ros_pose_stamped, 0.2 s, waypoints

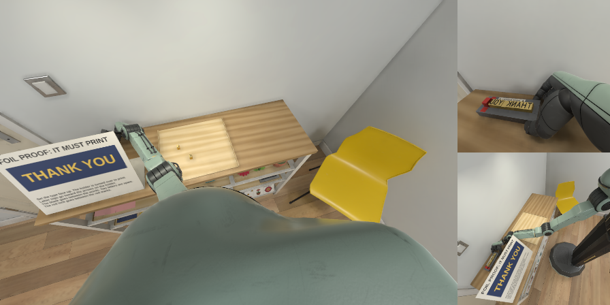R 820 400 21, 6 70 -71, 100 -8 0, 31, tips 15 22 148, 19 90 150, 8 54 75, -14 51 67. Base. Camera 93 -25 739, 49 -18 -85, -35 -94 0
pose: {position: {x: 0.8205, y: 0.3997, z: 0.0208}, orientation: {x: -0.679, y: -0.626, z: -0.282, w: 0.258}}
gripper: {position: 0.0308}
thumb: {thumb_x: 0.0148, thumb_y: 0.0222, thumb_z: 0.1478}
index: {index_x: 0.0190, index_y: 0.0903, index_z: 0.1496}
middle: {middle_x: 0.0083, middle_y: 0.0539, middle_z: 0.0754}
ring: {ring_x: -0.0138, ring_y: 0.0513, ring_z: 0.0669}
base: {forward: 0.0000, left: 0.0000, turn_left: 0.000}

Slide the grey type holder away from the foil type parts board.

pose: {position: {x: 0.8200, y: 0.4055, z: 0.0189}, orientation: {x: -0.679, y: -0.625, z: -0.285, w: 0.258}}
gripper: {position: 0.0154}
thumb: {thumb_x: 0.0218, thumb_y: 0.0517, thumb_z: 0.1414}
index: {index_x: 0.0238, index_y: 0.0594, index_z: 0.1417}
middle: {middle_x: 0.0082, middle_y: 0.0539, middle_z: 0.0757}
ring: {ring_x: -0.0138, ring_y: 0.0514, ring_z: 0.0668}
base: {forward: 0.0001, left: 0.0000, turn_left: -0.001}
